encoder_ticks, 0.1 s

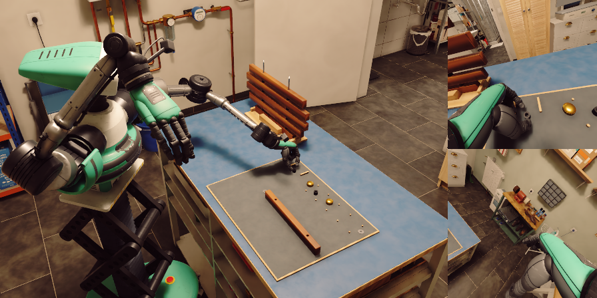R joints 151 50 -96 80 -92 113 -130, 431 -321 594, 0 0 -100, 88 -48 0, 96, tips 15 -12 123, 21 106 124, 4 106 125, -13 107 122, -28 104 102. L joints 67 58 -81 85 33 -60 113, 611 374 37, 33 -19 -92, -50 -87 0, 13, tips 15 -27 124, 15 -66 125, 6 -44 75, -10 -40 66, -21 -39 60. Torso joints 309. Base. Camera 770 -975 1096, -26 77 -58, 96 29 -5
3763,2613,961,2959,998,3335,569,96,15,-12,123,21,106,124,4,106,125,-13,107,122,-28,104,102,2805,2703,1128,3021,2429,1364,3338,13,15,-27,124,15,-66,125,6,-44,75,-10,-40,66,-21,-39,60,309,0,0,2048

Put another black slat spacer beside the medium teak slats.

3764,2613,961,2960,999,3336,570,96,15,-12,123,21,106,124,4,106,125,-13,107,122,-28,104,102,2791,2689,1126,2998,2413,1379,3349,13,15,-26,124,15,-67,125,6,-44,74,-10,-40,67,-21,-40,59,309,0,0,2048
